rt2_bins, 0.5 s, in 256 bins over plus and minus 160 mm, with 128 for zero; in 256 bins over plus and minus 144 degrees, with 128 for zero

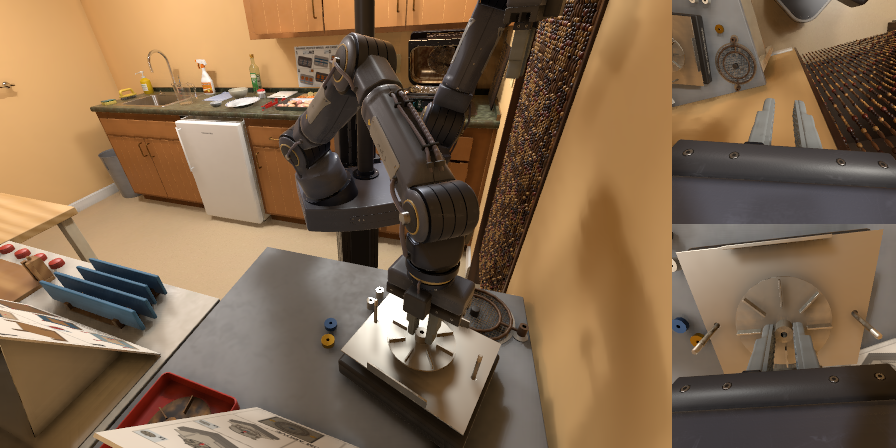R 604 -106 115, 1 0 -100, 79 61 1, 19. L 362 160 442, 0 0 -100, -61 79 0, 20. Base. Camera 884 -286 539, -82 15 -56, 22 97 -6

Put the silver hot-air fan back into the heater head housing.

0 128 128 115 128 128 128 255 128 128 128 128 128 128 210 128 128 128
